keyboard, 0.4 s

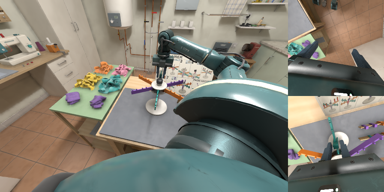R 105 326 522, 0 100 0, 98 0 -21, 26. L -409 37 31, 0 100 0, -74 0 -67, 110. Base. Head -42 44. Camera 543, 0 69 72, 100 0 0

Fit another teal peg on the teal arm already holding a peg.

R> d18 r62 s13 e6
